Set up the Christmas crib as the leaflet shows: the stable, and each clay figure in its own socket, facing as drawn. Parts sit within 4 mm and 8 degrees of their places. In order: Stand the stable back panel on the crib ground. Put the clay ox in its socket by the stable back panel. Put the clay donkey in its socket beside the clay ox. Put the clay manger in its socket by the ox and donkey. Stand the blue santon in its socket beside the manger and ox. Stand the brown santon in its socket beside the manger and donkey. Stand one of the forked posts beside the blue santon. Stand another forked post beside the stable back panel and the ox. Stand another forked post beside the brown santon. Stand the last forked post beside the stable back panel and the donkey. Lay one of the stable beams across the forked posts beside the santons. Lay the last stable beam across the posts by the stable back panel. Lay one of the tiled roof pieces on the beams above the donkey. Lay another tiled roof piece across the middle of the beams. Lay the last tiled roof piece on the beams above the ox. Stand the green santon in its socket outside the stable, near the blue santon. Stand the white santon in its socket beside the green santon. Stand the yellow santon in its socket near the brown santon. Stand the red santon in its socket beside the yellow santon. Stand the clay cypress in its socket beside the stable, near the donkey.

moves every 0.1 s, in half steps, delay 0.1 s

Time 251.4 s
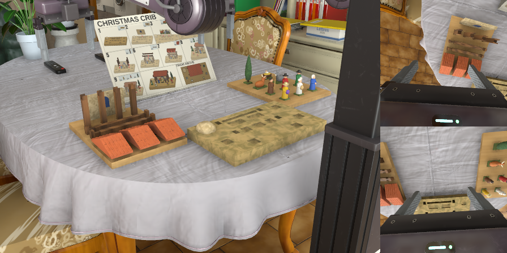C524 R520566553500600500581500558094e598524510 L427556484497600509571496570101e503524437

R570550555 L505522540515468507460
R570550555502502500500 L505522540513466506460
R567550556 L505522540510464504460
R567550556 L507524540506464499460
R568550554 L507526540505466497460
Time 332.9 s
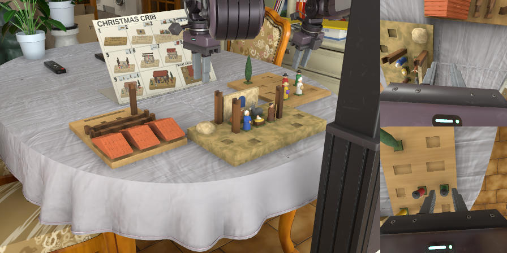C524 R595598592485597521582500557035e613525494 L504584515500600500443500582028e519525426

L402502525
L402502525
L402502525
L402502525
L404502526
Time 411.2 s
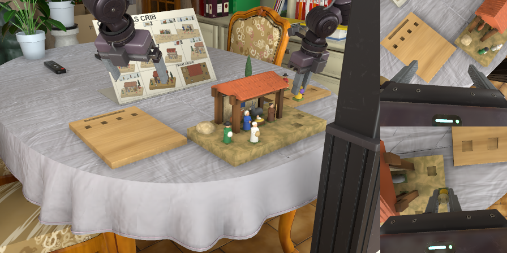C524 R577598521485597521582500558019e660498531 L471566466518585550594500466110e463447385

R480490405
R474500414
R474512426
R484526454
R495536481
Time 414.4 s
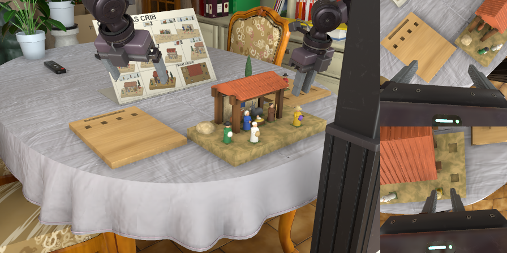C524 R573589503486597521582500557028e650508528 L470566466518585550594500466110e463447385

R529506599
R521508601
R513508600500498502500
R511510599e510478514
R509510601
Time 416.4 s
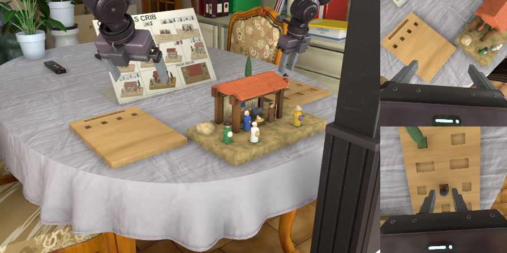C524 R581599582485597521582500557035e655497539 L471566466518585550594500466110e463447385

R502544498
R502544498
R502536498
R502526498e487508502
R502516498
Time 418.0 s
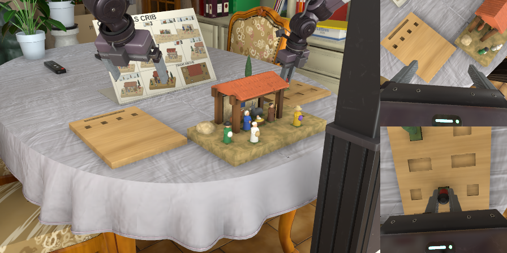C524 R581610581485597521582501557019e651502538 L471566466518585550594500466110e463447385

R500462451
R497478422
R494488406
R493490401
R493490399
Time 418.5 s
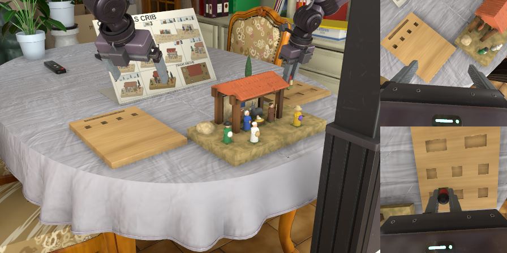C524 R580603563485597521582501557019e658498535 L471566466518585550594500466110e463447385

R493490401
R493492401
R495492400e504502487
R495490400e500504490
R495490402
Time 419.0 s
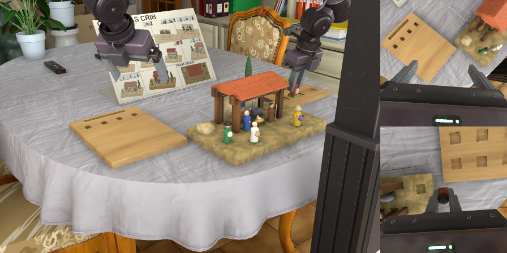C524 R578600536485597521582500557019e661497530 L470566466518585550594500466110e463447385

R495492402
R496496408
R495510436
R499526469
R502520490
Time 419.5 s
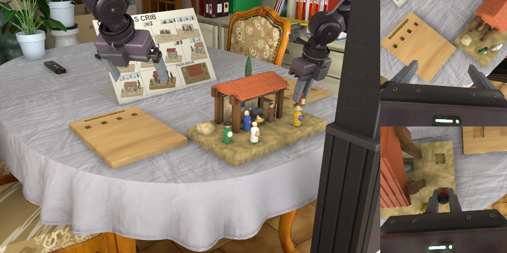C524 R576601513485597521582500557019e658502525 L470566465518585550594500466110e463447385

R503506496
hold
hold
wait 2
R502508500
R502516498
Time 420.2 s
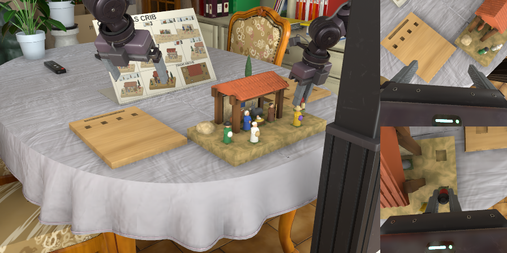C524 R576603512485597521582501557019e657504524 L470566466518585550594500466110e463447385

R502516498500500500500
R504514499
R504512501
R502510500
R502506500
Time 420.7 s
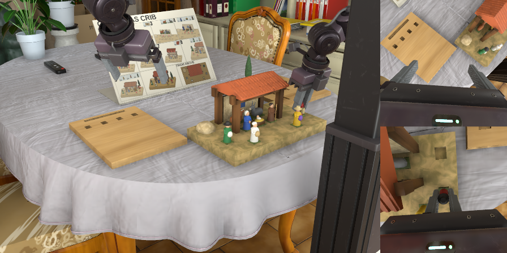C524 R576607512485597521582500557019e656505523 L470566466518585550594500466110e463447385

hold
hold
R502500498500500500510
R502500498500500500509
hold
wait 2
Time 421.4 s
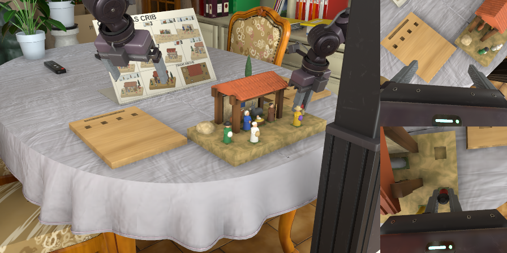C524 R576608512485597521582500557028e656506523 L470566466518585550594500466110e463447385

hold
R502494500
R502470500
R502442502e515480521
R500422512e517472529
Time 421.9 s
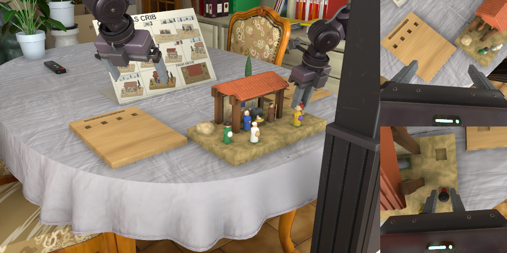C524 R576603512485597521582500557028e657505523 L470566466518585550594500466110e463447385

R495416528500500500510
R486434554
R478458579
R476476593
R477486597
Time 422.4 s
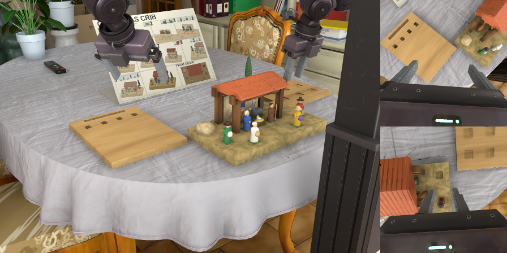C524 R572586527485597521582500557038e662498527 L470566466518585550594500466110e463447385

R477488597
R479488598
R479488598e448548485
R477488597e438544503
R475488599e433540513
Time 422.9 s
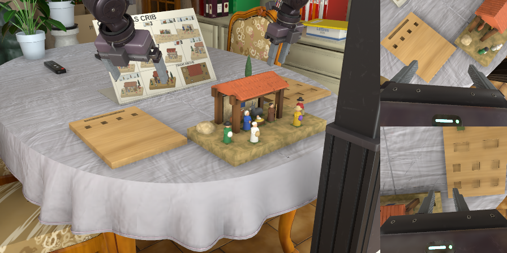C524 R565583554485597521582500557038e655509517 L470566466518585550594500466110e463447385

R475490597e431534522
R475488595
R475488595
R475488597
R475488597
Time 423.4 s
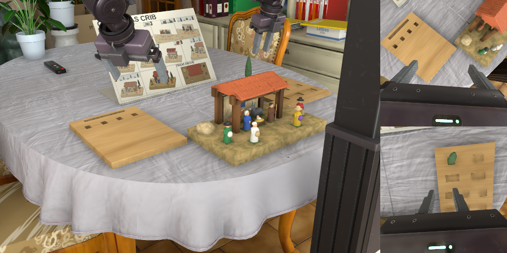C524 R557580581485597520582501557038e636517524 L470566466518585550594500466110e463447385

R476494593502500500500
R479504586
R488522555
R498536524
R503526505
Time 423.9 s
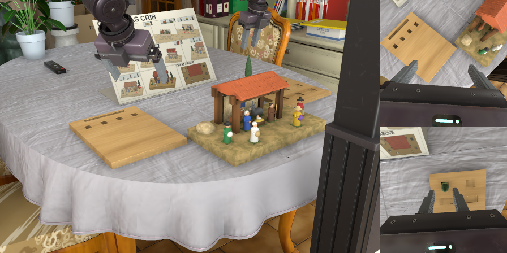C524 R551583602485597521582500558038e623515538 L470566466518585550594500466110e463447385

hold
hold
R502500498
R502504498
R502524498
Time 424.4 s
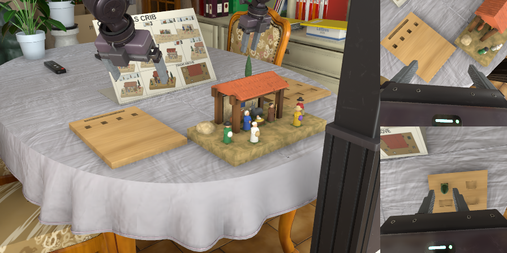C524 R551585602485597521582500557038e623514538 L471566466518585550594500466110e463447385

R504546499
R504554501
R502552500
R500540498
R502526498
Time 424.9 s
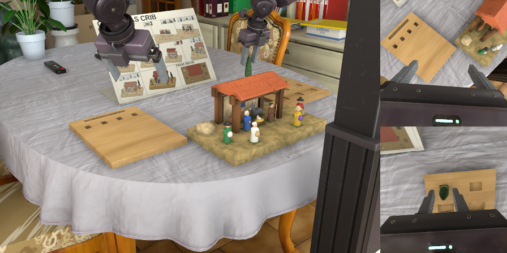C524 R551598602485597521582500557038e622514539 L471566466518585550594500466110e463447385

hold
R504502499
hold
R502500498500500500462
hold
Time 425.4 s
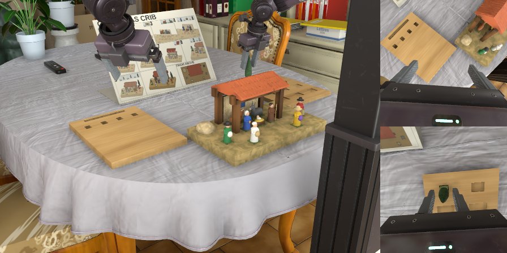C524 R551600602485597521582500557038e622514539 L471566466518585550594500466110e463447385

hold
hold
hold
hold
R502494498
R503474492
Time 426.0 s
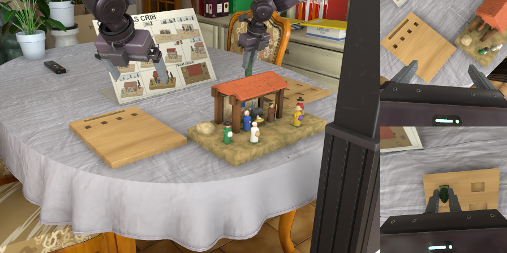C524 R551601602485597521582500557019e621514539 L470566466518585550594500466110e463447385

R506458479
R511462447
R516478418
R517486402
R518490398e552500458
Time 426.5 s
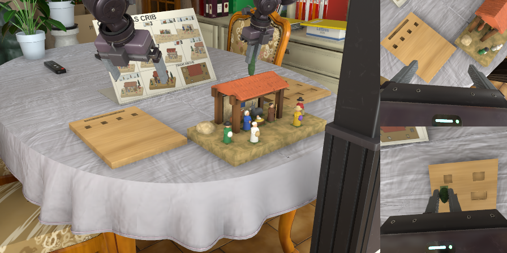C524 R553593591485597521582500557019e630516532 L470566466518585550594500466110e463447385

R518492400
R518492400
R518492400
R520492400
R520492398
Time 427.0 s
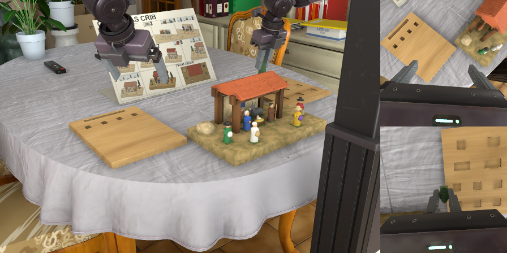C524 R558590563485597521582500557019e644514521 L470566466518585550594500466110e463447385

R518490398
R518490400
R516496407
R511514435
R508526467
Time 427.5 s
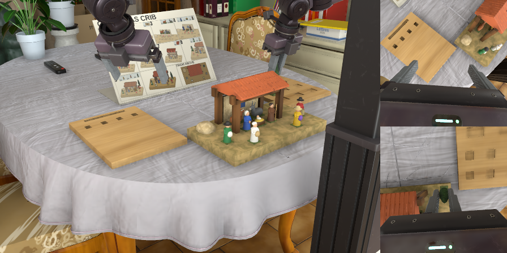C524 R562588536485597521582500557019e656507521 L471566466518585550594500466110e463447385

R504520487
hold
hold
hold
R504508501
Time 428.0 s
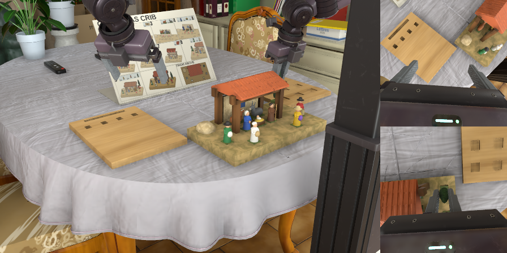C524 R563592531485597521582500557019e655506524 L470566466518585550594500466110e463447385

R502516500
R500514500
R502512498
R502512498
R502510498
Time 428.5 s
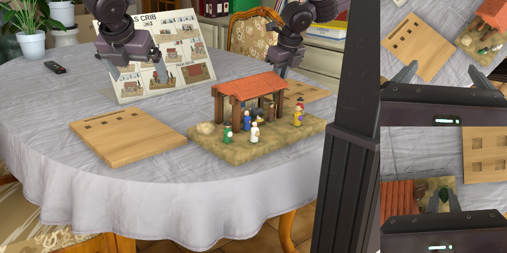C524 R563596531485597521582500557019e654507524 L470566466518585550594500466110e463447385

R502506500
hold
hold
R502500500500500500514
hold
hold
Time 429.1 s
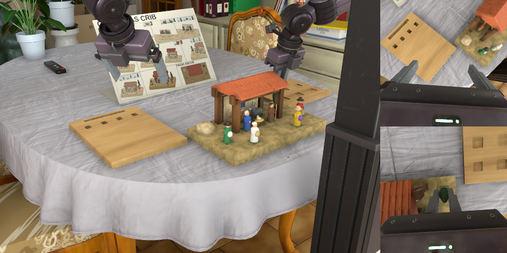C524 R563597531486597521582500557019e653507524 L470566466518585550594500466110e463447385

hold
hold
hold
hold
hold
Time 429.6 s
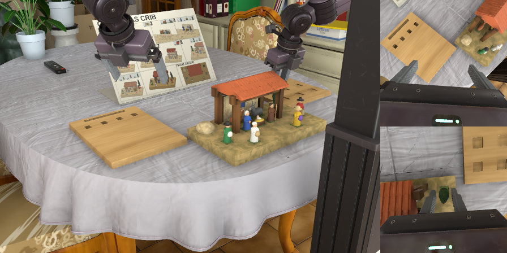C524 R563597531486597521582500557033e653507524 L470566466518585550594500466110e463447385

R502482498e505494507
R502454498
R504428501
R504410499500498500500
R510408504502492500540
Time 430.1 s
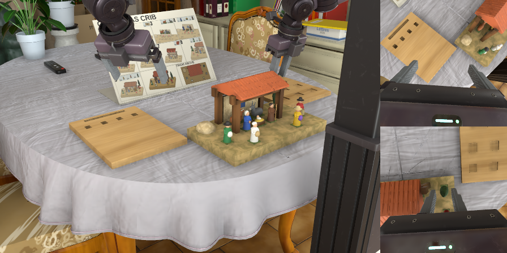C524 R563585531485597521582500558033e656505523 L470566466518585550594500466110e463447385

R518420511504482503540
R525444519507474505540
R531474522507470507540
R532492524507466507540e539430554
R531494522507466507540
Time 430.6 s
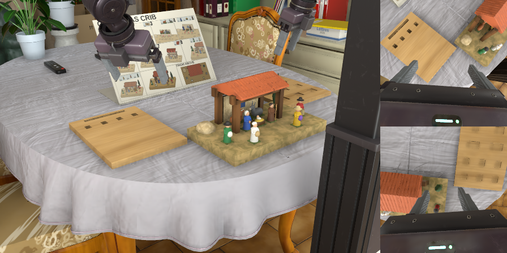C524 R568570535476595522568500574068e666497519 L471566466518585550594500466110e463447385

R531494522506466509534
R531494520505466509500
R531494518505466509500
R531494518504468511500
R531494520504468511500
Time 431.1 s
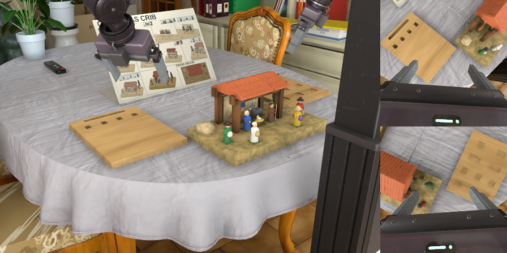C524 R576568541462591516540500592110e673474535 L471566466518585550594500466110e463447385

R531494520504466511500
R529494519502466511500
R530494515502466511500
R528494513502470511500
R523496510501478508500
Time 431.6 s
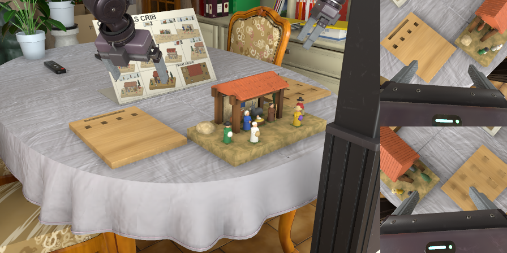C524 R584567547450586504509500600110e667449551 L471566466518585550594500466110e463447385

R515496507499486504500
R508498501500494502500
hold
hold
hold
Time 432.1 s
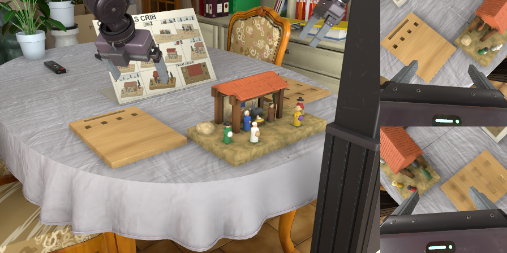C524 R587566548447585499500500600110e663443554 L471566466518585550594500466110e463447385

hold
hold
hold
R501500496
hold
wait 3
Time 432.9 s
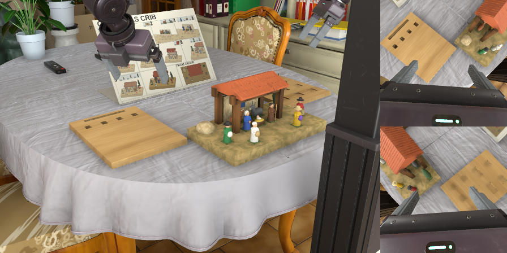C524 R587567548447585499500501600110e663443554 L471566466518585550594500466110e463447385

hold
hold
hold
hold
hold
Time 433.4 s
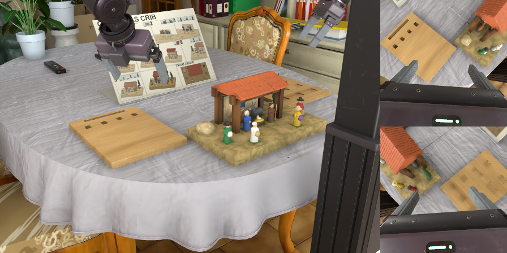C524 R587567548447585499500501600110e663443554 L471566466518585550594500466110e463447385

done
